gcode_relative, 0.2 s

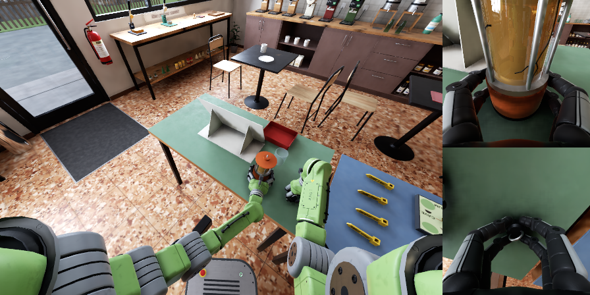R 438 -344 16, 0 0 -100, -13 -99 0, 10, tips 19 -13 146, 18 13 145, -18 13 146, -18 -14 146. L 571 -201 31, 93 -30 -21, -31 -95 0, 83, tips 18 51 147, 18 -49 147, -18 -50 147, -18 51 147. Base. Camera 109 2 770, 65 3 -76, 4 -100 0

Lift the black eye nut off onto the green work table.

T1 G91 G1 X0.5 Y-0.4 Z1.0 A0.0 B0.0 C0.0 S13.4
T1 M100 (thumb) 0.2 -1.7 0.2
T1 M100 (index) 0.0 1.8 0.2
T1 M100 (middle) 0.0 1.9 0.2
T1 M100 (ring) 0.0 -2.2 0.2
T2 G91 G1 X0.0 Y0.0 Z0.0 A0.0 B0.0 C0.0 S68.0
